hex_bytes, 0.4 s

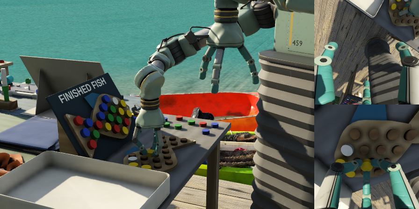R -26 548 1254, 1 100 1, 99 -1 11, 23, tips 0 -20 146, 17 10 146, -16 9 146. L 169 261 1040, 0 100 0, -58 0 81, 142, tips 0 82 147, 71 -41 147, -71 -41 147. Base. Camera 601, 0 30 95, 100 1 0

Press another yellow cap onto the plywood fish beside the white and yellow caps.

7867828118047EF7EDF10800800800800800800800800800800800800800800800000800800800800800800800800800800800800
